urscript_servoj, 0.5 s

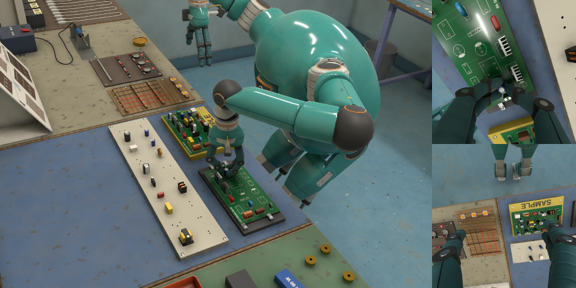R joints 145 64 -70 119 125 -98 1, 362 -86 207, 0 0 -100, 0 100 0, 126, tips 0 -75 146, 12 74 147, -12 74 147. L joints 120 95 -83 129 -76 85 38, 404 274 37, -4 1 -100, 92 -38 -4, 4, tips 0 10 145, 12 -10 147, -12 -10 146. Torso joints 328. Base. Camera 802 1104 834, -32 -72 -61, -93 37 5
servoj([2.5226, 1.1186, -1.2255, 2.0720, 2.1844, -1.7057, 0.0156]) # right
rq_move(0) # right
set_thumb([0.000, -0.075, 0.146]) # right
set_index([0.012, 0.074, 0.147]) # right
set_middle([-0.012, 0.074, 0.147]) # right
servoj([2.1013, 1.6606, -1.4482, 2.2576, -1.3345, 1.4749, 0.6582]) # left
rq_move(248) # left
set_thumb([0.000, 0.010, 0.145]) # left
set_index([0.012, -0.010, 0.147]) # left
set_middle([-0.012, -0.010, 0.146]) # left
set_torso([0.328])
set_base([0.000, 0.000, 0.0000])

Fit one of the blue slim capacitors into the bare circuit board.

servoj([2.0995, 1.6602, -1.4490, 2.2586, -1.3371, 1.4728, 0.6590]) # left
rq_move(234) # left
set_thumb([0.000, 0.013, 0.145]) # left
set_index([0.012, -0.014, 0.147]) # left
set_middle([-0.012, -0.014, 0.147]) # left
